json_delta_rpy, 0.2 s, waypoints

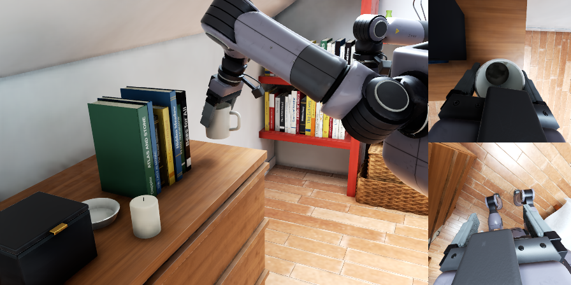R 336 57 144, 0 0 -100, 0 -100 0, 94. L 543 386 121, 34 23 -91, 58 -81 1, 79. Camera -493 690 455, 90 -26 -35, -29 -96 -5

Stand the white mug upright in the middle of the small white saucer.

{"right": {"position": {"x": -0.3, "y": 0.1, "z": 0.2}, "rotation": {"roll": 0.0, "pitch": -0.1, "yaw": 0.0}}, "left": {"position": {"x": -53.9, "y": 12.6, "z": 7.2}, "rotation": {"roll": 0.0, "pitch": 0.5, "yaw": 1.5}, "grip": 0.74}}
